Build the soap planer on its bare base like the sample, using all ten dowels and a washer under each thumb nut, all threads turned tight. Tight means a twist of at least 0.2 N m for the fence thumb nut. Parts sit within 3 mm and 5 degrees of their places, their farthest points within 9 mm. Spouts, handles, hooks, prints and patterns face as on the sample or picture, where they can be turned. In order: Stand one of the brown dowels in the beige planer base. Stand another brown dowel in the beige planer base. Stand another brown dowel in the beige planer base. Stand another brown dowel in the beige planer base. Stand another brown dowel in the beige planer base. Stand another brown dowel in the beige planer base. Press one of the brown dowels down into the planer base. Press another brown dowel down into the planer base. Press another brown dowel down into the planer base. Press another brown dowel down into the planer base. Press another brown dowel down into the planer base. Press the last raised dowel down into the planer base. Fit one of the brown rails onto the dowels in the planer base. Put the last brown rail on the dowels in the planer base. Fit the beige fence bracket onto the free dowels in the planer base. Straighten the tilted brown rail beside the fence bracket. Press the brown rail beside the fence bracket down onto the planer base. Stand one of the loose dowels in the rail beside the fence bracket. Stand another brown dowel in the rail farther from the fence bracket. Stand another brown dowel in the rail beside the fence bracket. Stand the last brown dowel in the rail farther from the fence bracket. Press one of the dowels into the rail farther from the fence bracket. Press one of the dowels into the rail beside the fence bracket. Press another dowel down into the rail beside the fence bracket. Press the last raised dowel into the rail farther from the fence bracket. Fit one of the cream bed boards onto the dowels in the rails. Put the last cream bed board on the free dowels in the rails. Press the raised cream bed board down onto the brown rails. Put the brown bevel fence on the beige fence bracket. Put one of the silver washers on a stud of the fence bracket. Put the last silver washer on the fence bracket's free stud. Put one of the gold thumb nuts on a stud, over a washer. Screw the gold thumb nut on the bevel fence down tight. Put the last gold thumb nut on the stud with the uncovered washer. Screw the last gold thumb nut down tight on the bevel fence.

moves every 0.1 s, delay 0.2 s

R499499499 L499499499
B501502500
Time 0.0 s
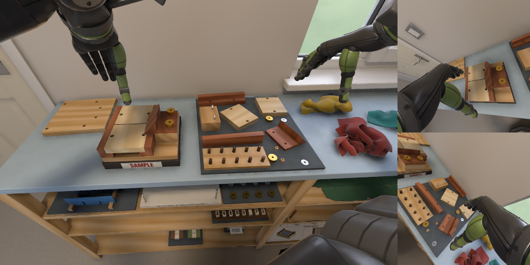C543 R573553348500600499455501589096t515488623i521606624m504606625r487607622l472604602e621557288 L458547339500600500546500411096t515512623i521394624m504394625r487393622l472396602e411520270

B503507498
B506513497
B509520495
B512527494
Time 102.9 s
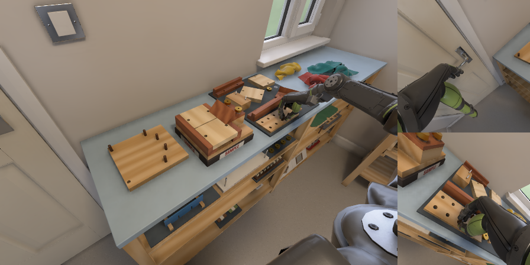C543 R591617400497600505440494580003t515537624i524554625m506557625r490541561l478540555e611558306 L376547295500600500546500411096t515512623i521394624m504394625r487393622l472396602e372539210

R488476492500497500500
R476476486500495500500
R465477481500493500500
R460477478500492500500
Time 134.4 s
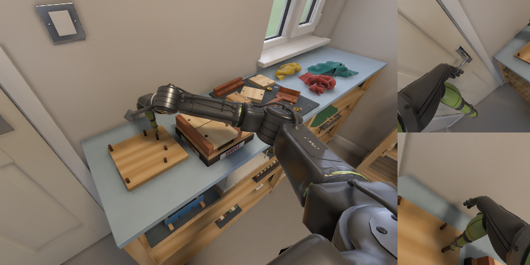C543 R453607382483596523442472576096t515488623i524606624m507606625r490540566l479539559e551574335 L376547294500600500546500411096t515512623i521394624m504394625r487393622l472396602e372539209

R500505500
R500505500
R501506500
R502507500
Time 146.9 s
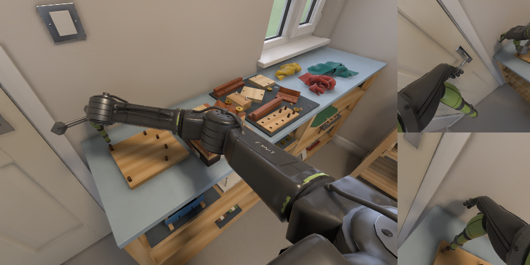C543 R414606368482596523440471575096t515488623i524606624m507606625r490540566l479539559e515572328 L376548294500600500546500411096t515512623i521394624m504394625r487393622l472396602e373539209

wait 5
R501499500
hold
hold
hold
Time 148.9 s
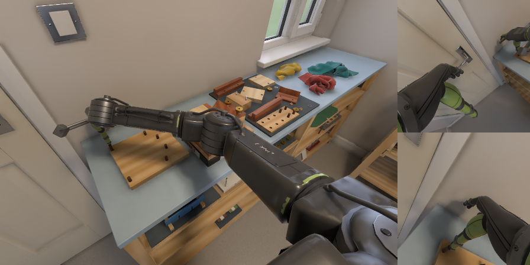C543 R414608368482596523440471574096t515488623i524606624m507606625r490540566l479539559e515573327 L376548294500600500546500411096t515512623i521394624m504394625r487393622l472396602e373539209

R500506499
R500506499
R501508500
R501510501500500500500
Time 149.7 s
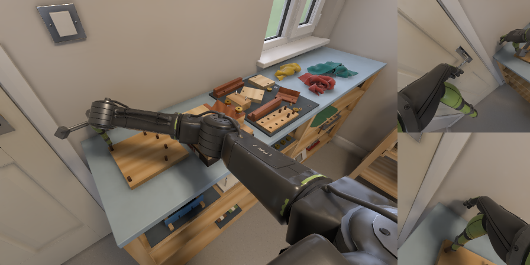C543 R413610369483596521439472575096t512487622i524606624m507606625r490540566l479539559e513574327 L376547295500600501546500411096t515512623i521394624m504394625r487393622l472396602e372539210

Rt505500500
Rt506497499
Rt506496499
hold
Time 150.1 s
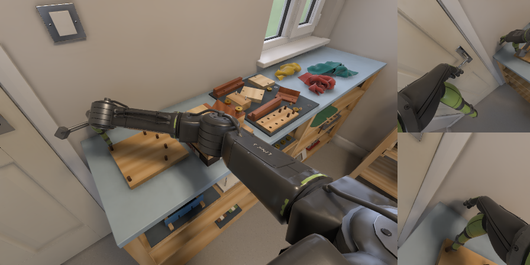C543 R413611369483596521439473575096t513487621i524606624m507606625r490540566l479539559e513572327 L376547295500600501546500411096t515512623i521394624m504394625r487393622l472396602e372539210

R502512500t506497500
R502512500
R502512500
R502512500t505501501
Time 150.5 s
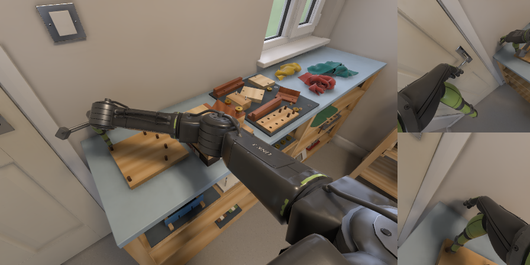C543 R413612369483596521439473575096t514483620i524606624m507606625r490540566l479539559e513573327 L376547295500600501546500411096t515512623i521394624m504394625r487393622l472396602e372539210

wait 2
R502514500
R502516500
R502518500
R502520501
R502522502t504503502
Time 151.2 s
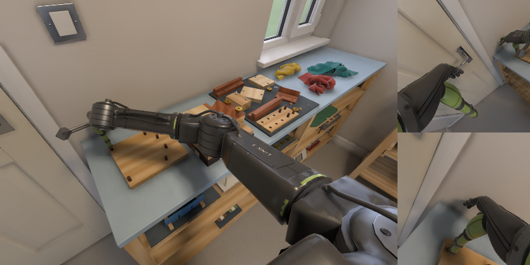C543 R413612369483596520439474575096t515481619i524606624m507606625r490540566l479539559e512573327 L376547295500600501546501411096t515512623i521394624m504394625r487393622l472396602e372539210

R502523502
hold
R503522502
hold
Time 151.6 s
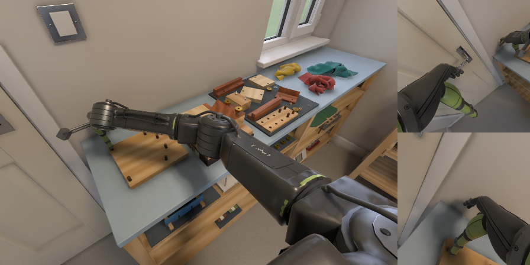C543 R413613369484597519438475575096t514479618i524606624m507606625r490540566l479539559e511573327 L376547295500600501546501411096t515512623i521394624m504394625r487393622l472396602e372539211

R501502502t501505502
R502499500t500507503
R502495500t499507503
R501491501t498505502
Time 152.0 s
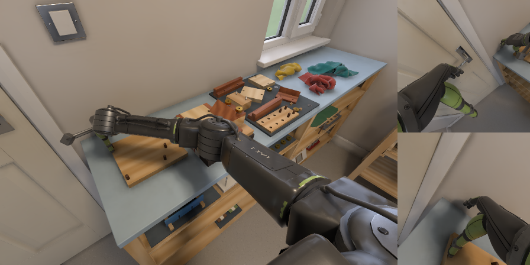C543 R413617369484596521439474575096t518478617i524606624m507606625r490540566l479539559e513575326 L376547295500600500546500411096t515512623i521394624m504394625r487393622l472396602e372539210

R501488501t497504502
R501487500t497502501
R502487499
R501484499
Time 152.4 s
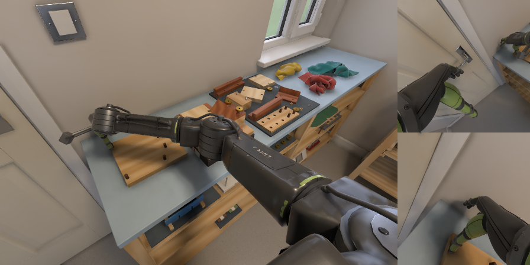C543 R414614369483596522440472575096t516483620i524606624m507606625r490540566l479539559e514574326 L376547295500600500546500411096t515512623i521394624m504394625r487393622l472396602e373539209

R501483499t500503502
R501488499
Rt500503502
hold
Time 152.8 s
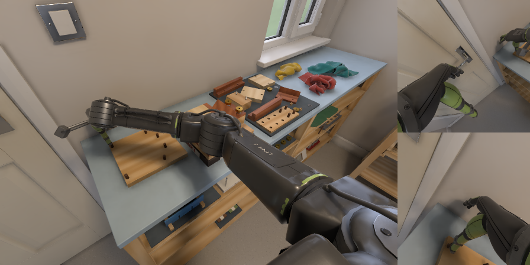C543 R414608369482596523440471574096t515486622i524606624m507606625r490540566l479539559e514572327 L376547294500600500546500411096t515512623i521394624m504394625r487393622l472396602e373539209

hold
R501501501
R501503502
R501504502
R501504501
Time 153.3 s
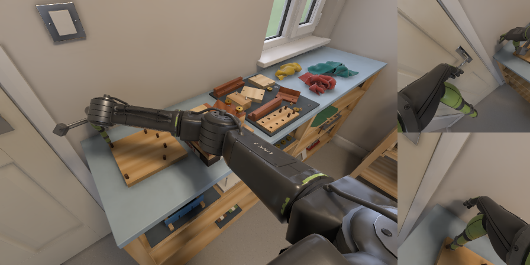C543 R414608370482596522440471575096t515488623i524606624m507606625r490540566l479539559e514572327 L376547294500600500546500411096t515512623i521394624m504394625r487393622l472396602e373539209

R501504501
R501504501
R501504501
R501504501
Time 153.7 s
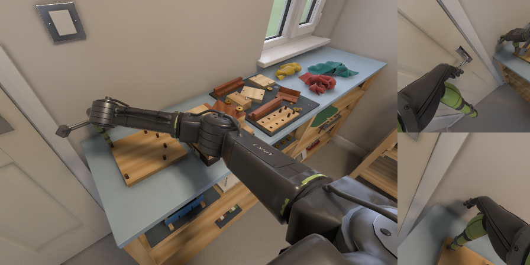C543 R413611370482596522440472574096t515488623i524606624m507606625r490540566l479539559e513573327 L376547294500600500546500411096t515512623i521394624m504394625r487393622l472396602e373539209

R502505501
R502507501
R502509502
R502510502
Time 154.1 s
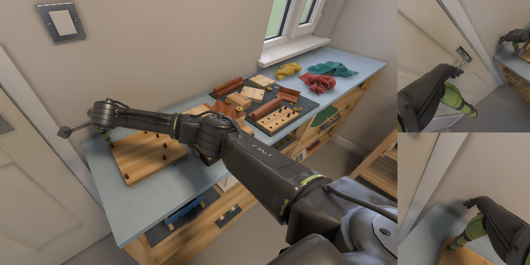C543 R413611371482596522439471574096t515487623i524606624m507606625r490540566l479539559e512573327 L376547295500600501546500411096t515512623i521394624m504394625r487393622l472396602e372539210

R502512502t501502501
R502514503
R502516503
R503518503t502504501
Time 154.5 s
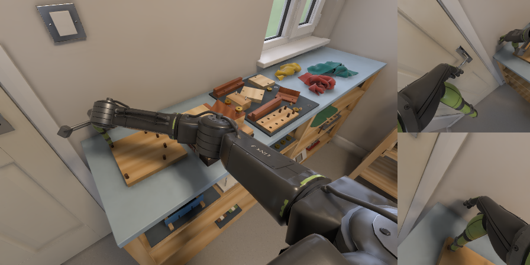C543 R412612372483596521439473575096t514486622i524606624m507606625r490540566l479539559e511573326 L376547295500600501546501411096t515512623i521394624m504394625r487393622l472396602e372539210

R503519503
R503521504t502505501
Rt502506502
R503520504
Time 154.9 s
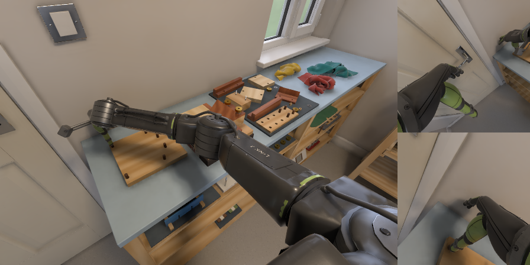C543 R412613372483597520439474575096t514486622i524606624m507606625r490540566l479539559e510573326 L376547295500600501546501411096t515512623i521394624m504394625r487393622l472396602e372539211

Rt503505502
R503519505
R503514504t504506502
R504508502e507503503
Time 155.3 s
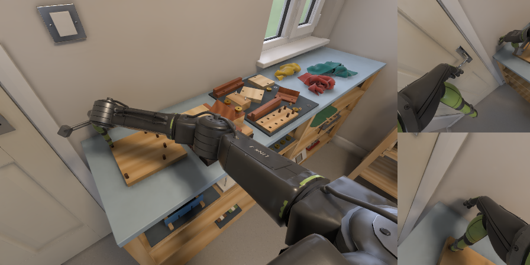C543 R412613372484597519439475575096t514486622i524606624m507606625r490540566l479539559e510573326 L376547295500600501546501411096t515512623i521394624m504394625r487393622l472396602e372539211

R504502500e508502504
R503496499t503505502
R502491497
R502486497
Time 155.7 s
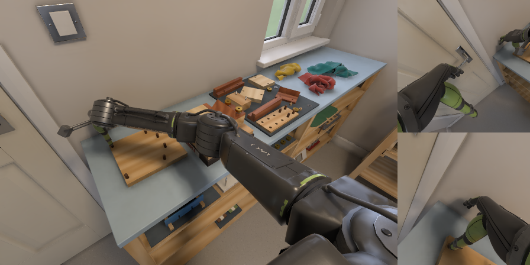C543 R413612371484597520439474575096t516489623i524606624m507606625r490540566l479539559e512572327 L376547295500600500546500411096t515512623i521394624m504394625r487393622l472396602e372539210

R502482497t499499500
R502481498t498496499
R502488499
R501495500
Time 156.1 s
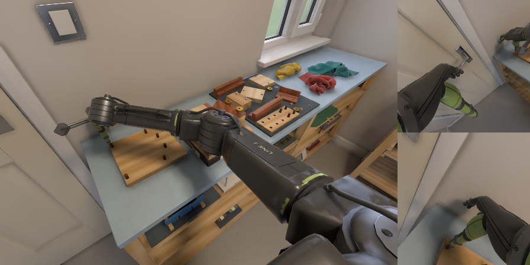C543 R414607370483596522440472575096t517491624i524606624m507606625r490540566l479539559e514570328 L376547294500600500546500411096t515512623i521394624m504394625r487393622l472396602e373539209

hold
Rt499499500
hold
hold
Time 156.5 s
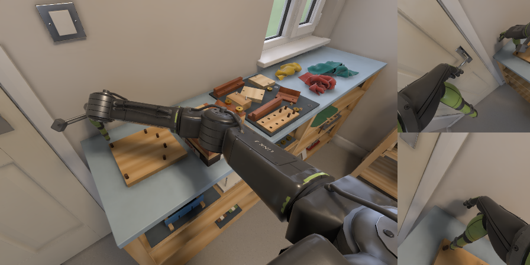C543 R414605370482596522440472574096t516488623i524606624m507606625r490540566l479539559e514570328 L376547294500600500546500411096t515512623i521394624m504394625r487393622l472396602e373539209

R502494498
R503487497
R507482492
R513481484
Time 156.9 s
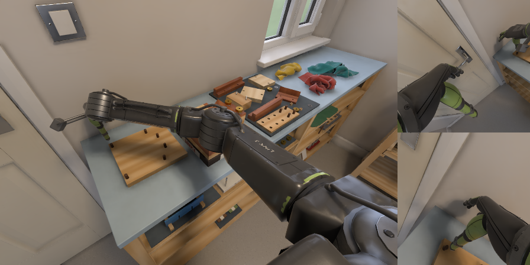C543 R414602369482596523440471574096t515488623i524606624m507606625r490540566l479539559e514569328 L376547294500600500546500411096t515512623i521394624m504394625r487393622l472396602e373539209

R516487482
R513495485
R508503491
R504505497e502500501
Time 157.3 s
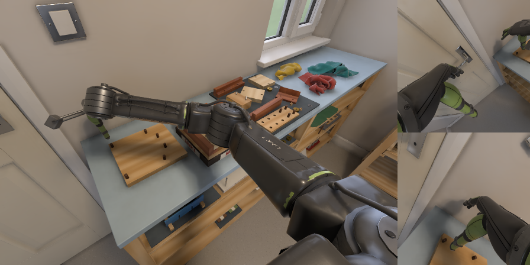C543 R419597363482596523440471574096t515488623i524606624m507606625r490540566l479539559e519569331 L376547294500600501546500411096t515512623i521394624m504394625r487393622l472396602e372539210

R501504499
hold
hold
hold
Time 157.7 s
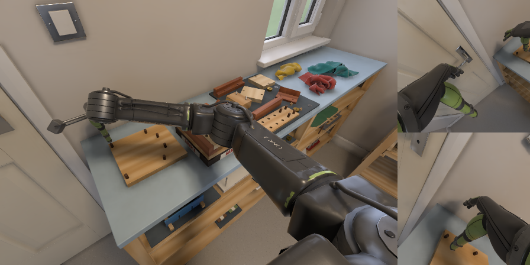C543 R419599362482596523440471574096t515488623i524606624m507606625r490540566l479539559e520569331 L376547294500600500546500411096t515512623i521394624m504394625r487393622l472396602e373539209

B500499501
B499493509
B499482522
B498470537
B498460550
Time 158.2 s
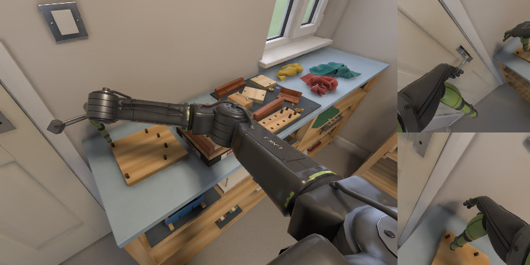C543 R420599362483596523440472574096t515488623i524606624m507606625r490540566l479539559e522569331 L377548295501600501546500411096t515512623i521394624m504394625r487393622l472396602e374539210

B498451560
B499445567
B499442571
B499441573
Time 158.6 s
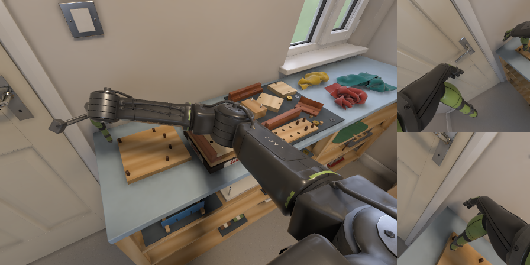C543 R420599363482596522440471574096t515488623i524606624m507606625r490540566l479539559e521569332 L377547295500600501546501411096t515512623i521394624m504394625r487393622l472396602e373539211

B499442571
B499447565
B498454557
B498463546
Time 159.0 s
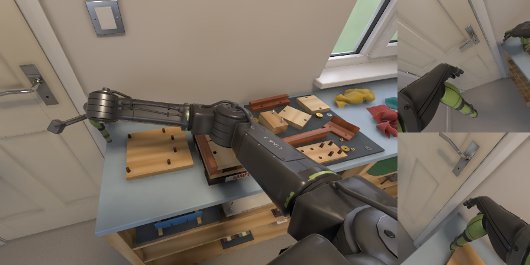C543 R419599362482596522440471574096t515488623i524606624m507606625r490540566l479539559e519569331 L376547295500600501546500411096t515512623i521394624m504394625r487393622l472396602e372539210

B499474533
B500486518
hold
hold
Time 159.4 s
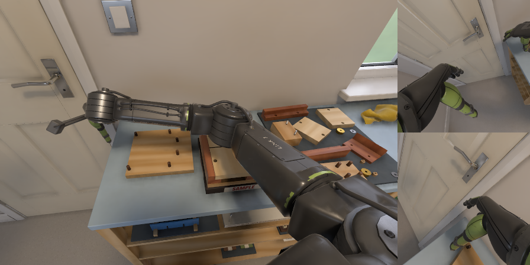C543 R419599362482596522440471574096t515488623i524606624m507606625r490540566l479539559e518569330 L376547294500600500546501411096t515512623i521394624m504394625r487393622l472396602e371539209

hold
hold
R504498500
hold
